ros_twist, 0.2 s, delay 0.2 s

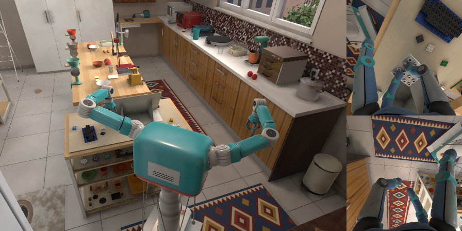R 547 -400 202, 0 1 -100, -7 100 1, 19, tips 0 -16 123, 92 0 112, 0 16 123, -96 0 109. L 256 613 197, -1 0 -100, -53 85 1, 7, tips 0 10 123, 81 0 120, 0 -11 123, -80 0 120. Base. Camera -919 -354 1202, 77 30 -56, 39 -92 4

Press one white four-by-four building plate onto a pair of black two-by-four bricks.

right_twist: {linear: {x: 0.000, y: 0.000, z: 0.000}, angular: {x: 0.00, y: 0.00, z: 0.00}}
right_gripper: {position: 0.019}
right_thumb: {thumb_x: 0.000, thumb_y: 0.000, thumb_z: 0.000}
right_index: {index_x: 0.000, index_y: 0.000, index_z: 0.000}
right_middle: {middle_x: 0.000, middle_y: 0.000, middle_z: 0.000}
right_ring: {ring_x: 0.000, ring_y: 0.000, ring_z: 0.000}
left_twist: {linear: {x: -0.070, y: 0.177, z: -0.146}, angular: {x: -0.03, y: 0.00, z: 0.22}}
left_gripper: {position: 0.000}
left_thumb: {thumb_x: 0.000, thumb_y: 0.000, thumb_z: 0.000}
left_index: {index_x: 0.000, index_y: 0.000, index_z: 0.000}
left_middle: {middle_x: 0.000, middle_y: 0.000, middle_z: 0.000}
left_ring: {ring_x: 0.000, ring_y: 0.000, ring_z: 0.000}
cmd_vel: {linear: {x: 0.000, y: 0.000}, angular: {z: 0.00}}
